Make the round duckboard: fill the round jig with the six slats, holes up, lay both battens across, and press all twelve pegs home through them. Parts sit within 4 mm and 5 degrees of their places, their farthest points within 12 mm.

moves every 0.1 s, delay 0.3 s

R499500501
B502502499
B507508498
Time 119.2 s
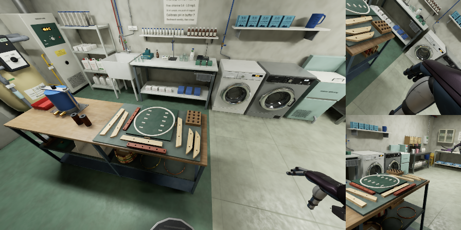C543 R605618281500600500510500600081t513490603i518589604m503590605r489590602l476588586e604530208 E506543

B514516497
B521524495
B528531493
B534537491
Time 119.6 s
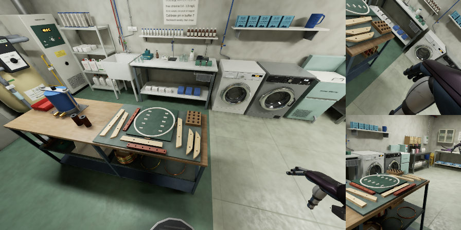C543 R605618282499600500510500600081t513490603i518589604m503590605r489590602l476588586e603530209 E506543

B538541490
B541545490
R499500500 B543547489
B545549489
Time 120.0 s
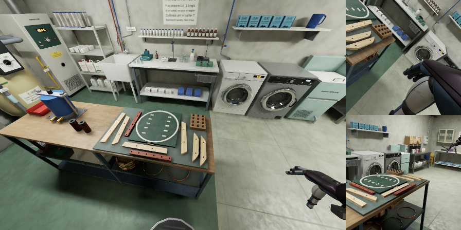C543 R605618282500600500510500600081t513490603i518589604m503590605r489590602l476588586e606530207 E506543

B544549489
B544548489
B541545489
B538541490
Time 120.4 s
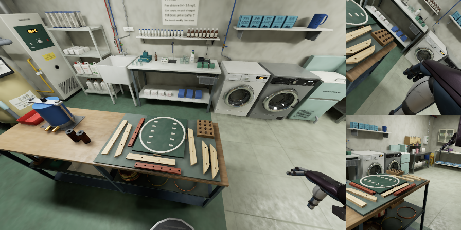C543 R605618281500600500510500600081t513490603i518589604m503590605r489590602l476588586e607530206 E506543

B533536492
B527530493
B520523495
B514516496
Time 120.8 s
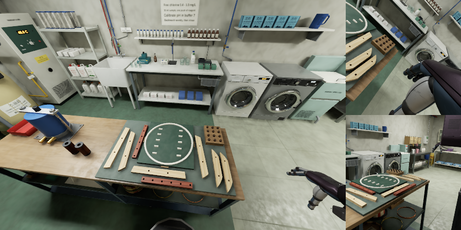C543 R606618281500600500510500600081t513490603i518589604m503590605r489590602l476588586e606530206 E506543

B507508498
hold
hold
hold
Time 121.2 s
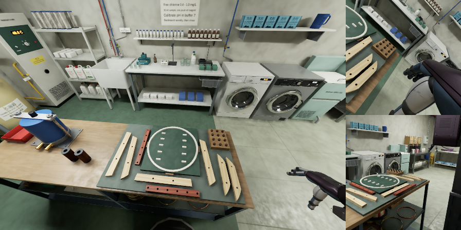C543 R606618281500600500510500600081t513490603i518589604m503590605r489590602l476588586e605530207 E506543

hold
hold
hold
hold
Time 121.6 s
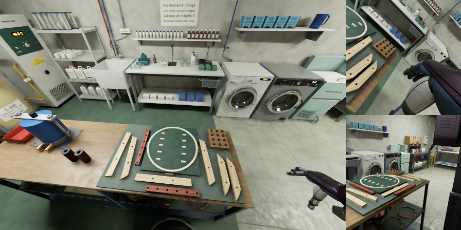C543 R605618281500600500510500600081t513490603i518589604m503590605r489590602l476588586e603530209 E506543

hold
hold
R498499501
R498499501e497497502
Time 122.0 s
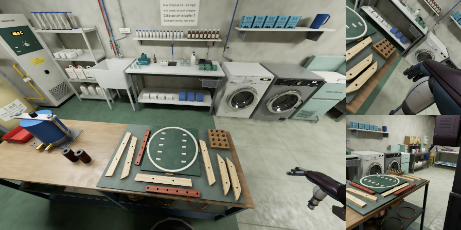C543 R605618281500600500510500600081t513490603i518589604m503590605r489590602l476588586e604530208 E506543

Re494496504
Re492494506
R499499500e490491509
Re487488513
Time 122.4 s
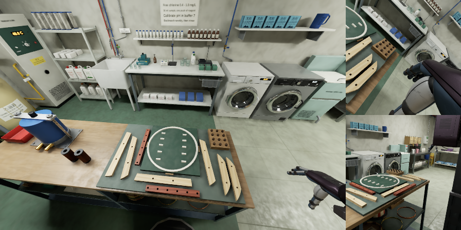C543 R605616281500600500510500600081t513490603i518589604m503590605r489590602l476588586e603528209 E506543

Re483486518
Re480484524
Re477483528
Re476486528
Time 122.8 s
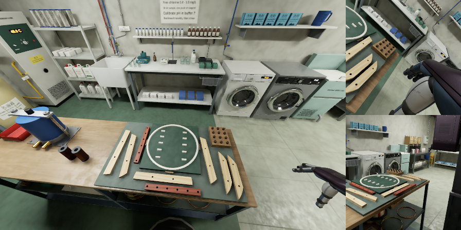C543 R605609281500600500510500600081t513490603i518589604m503590605r489590602l476588586e599518212 E506543

Re477491525
Re481495520
R499501500e486498515
Re491500510
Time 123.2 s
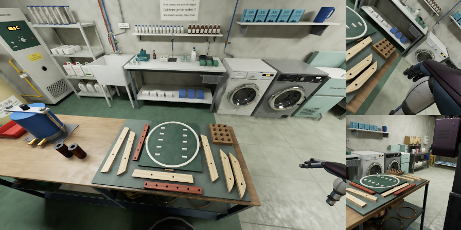C543 R605600281500600500510500600081t513490603i518589604m503590605r489590602l476588586e591503221 E506543

hold
hold
hold
hold
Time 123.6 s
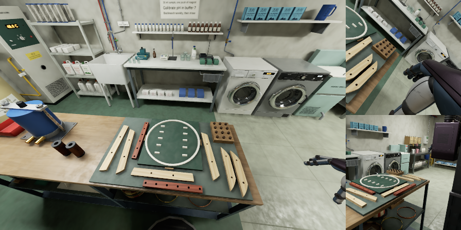C543 R605596281500600500510500600081t513490603i518589604m503590605r489590602l476588586e584497228 E506543

Rr500498500
Ri501500500m501500500r500479500l501492504
Ri502500500r501454487l503466504
Rm502500500r502451465l506448486
Rr502468455l505457464
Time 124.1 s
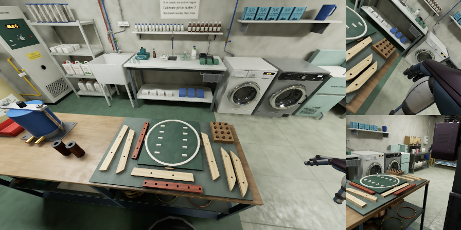C543 R605596281500600500510500600081t513490603i518589604m503590605r489589602l476588586e584497228 E506543

Rr501490470l503480464
Rr500499487l500497478
Rr500500496
Rl500500497
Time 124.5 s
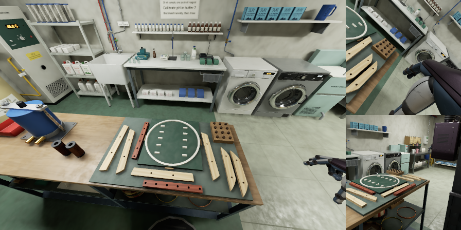C543 R605596281500600500510500600081t513490603i520589604m505590605r491535570l482535573e584497228 E506543

R501501501500500499500
R508503500501500497500
R516506499501501495500l500501499e512512489
R524511498501501493500e517518486
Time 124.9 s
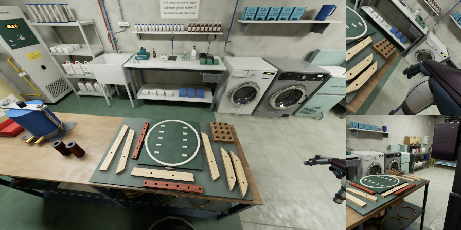C543 R605596281500600500510500600081t513489603i520589604m505590605r491534556l482532551e584497228 E506543

R529517497500500492500e523526482
R531525496498500491500e528535479
R530533496496498492500l501500500e531544479
R524541497493495494500e532552482
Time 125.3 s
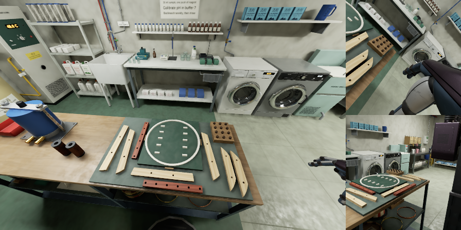C543 R612599281506600501510498599081t513489603i520589604m505590605r492534556l482533550e588502224 E506543

R516548502490491496500e532561488
R504553508488487498500e529565497
R490554516487481502500e525567509
R476553525488474505500e520566519
